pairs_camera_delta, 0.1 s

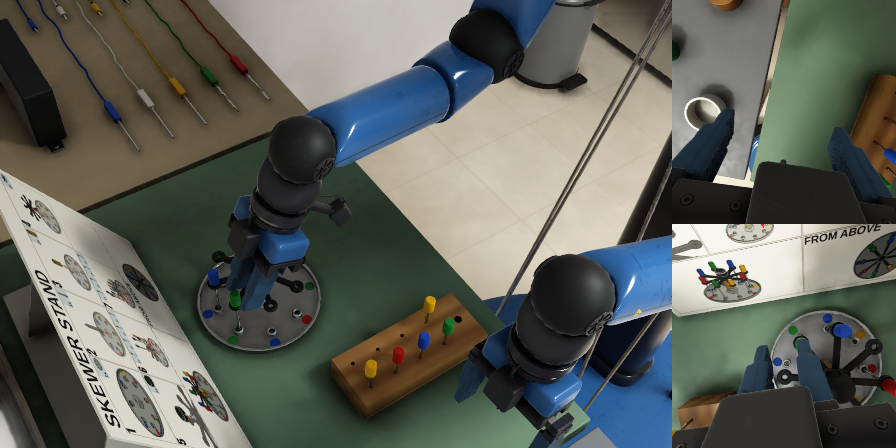R -115 84 1013, -34 75 57, -55 -65 52, 26. L 182 224 895, -16 71 68, -59 -63 51, 94. Base. Camera 954, 3 -64 -77

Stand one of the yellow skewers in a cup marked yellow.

R: position x=+41 y=+19 z=-17 rotation rx=+0.0 ry=-0.4 rz=-0.4 | L: position x=+0 y=+0 z=+0 rotation rx=+0.0 ry=+0.0 rz=+0.0 | base forward=+0 left=+0 turn_left=+0.0
